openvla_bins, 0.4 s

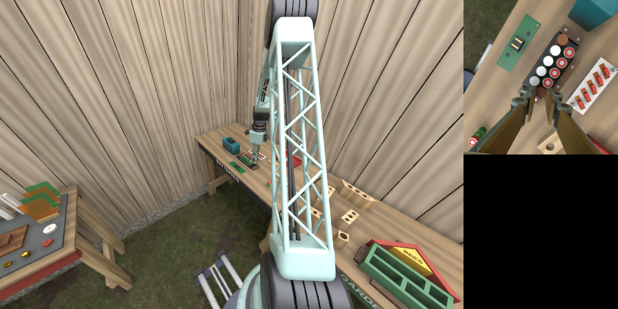R 164 34 1083, 0 80 60, 44 -54 72, 21. Base. Camera 740, 0 -80 -60

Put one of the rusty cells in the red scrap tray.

128 103 109 128 128 128 0 128 128 128
